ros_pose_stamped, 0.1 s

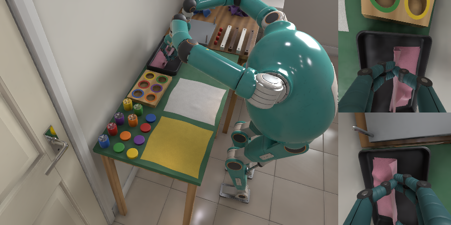R 571 -287 62, 24 1 -97, -97 0 -24, 0, tips 0 -3 142, 12 6 144, -12 5 144. L 574 -133 58, 23 0 -97, 97 0 23, 0, tips 0 4 142, 12 -6 144, -12 -6 144. Base. Camera 181 1010 1009, 21 -62 -76, -94 -33 1
right_pose: {position: {x: 0.5710, y: -0.2872, z: 0.0618}, orientation: {x: -0.704, y: 0.700, z: -0.084, w: 0.089}}
right_gripper: {position: 0.0000}
right_thumb: {thumb_x: 0.0000, thumb_y: -0.0031, thumb_z: 0.1415}
right_index: {index_x: 0.0115, index_y: 0.0056, index_z: 0.1443}
right_middle: {middle_x: -0.0115, middle_y: 0.0053, middle_z: 0.1440}
left_pose: {position: {x: 0.5743, y: -0.1333, z: 0.0583}, orientation: {x: 0.703, y: 0.701, z: 0.082, w: 0.082}}
left_gripper: {position: 0.0000}
left_thumb: {thumb_x: 0.0000, thumb_y: 0.0038, thumb_z: 0.1420}
left_index: {index_x: 0.0115, index_y: -0.0064, index_z: 0.1445}
left_middle: {middle_x: -0.0115, middle_y: -0.0056, middle_z: 0.1443}
base: {forward: 0.0000, left: 0.0000, turn_left: 0.000}

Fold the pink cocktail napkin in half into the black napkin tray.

right_pose: {position: {x: 0.5626, y: -0.2873, z: 0.0521}, orientation: {x: -0.706, y: 0.702, z: -0.069, w: 0.072}}
right_thumb: {thumb_x: 0.0000, thumb_y: 0.0193, thumb_z: 0.1266}
right_index: {index_x: 0.0115, index_y: -0.0139, index_z: 0.1337}
right_middle: {middle_x: -0.0115, middle_y: -0.0131, middle_z: 0.1341}
left_pose: {position: {x: 0.5658, y: -0.1329, z: 0.0495}, orientation: {x: 0.705, y: 0.703, z: 0.066, w: 0.067}}
left_thumb: {thumb_x: 0.0000, thumb_y: -0.0191, thumb_z: 0.1262}
left_index: {index_x: 0.0115, index_y: 0.0135, index_z: 0.1337}
left_middle: {middle_x: -0.0115, middle_y: 0.0132, middle_z: 0.1338}
base: {forward: 0.0000, left: 0.0001, turn_left: 0.000}
